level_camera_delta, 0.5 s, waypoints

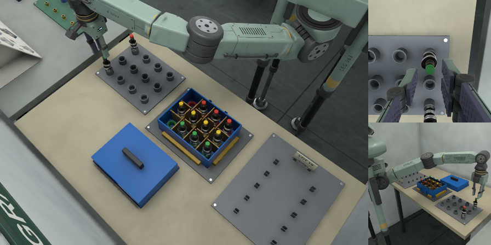R -296 765 693, 0 100 0, -74 0 67, 31. Base. Camera 890, -2 88 47, 100 2 0

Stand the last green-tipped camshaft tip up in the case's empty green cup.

R499526500500500500495 B500500500
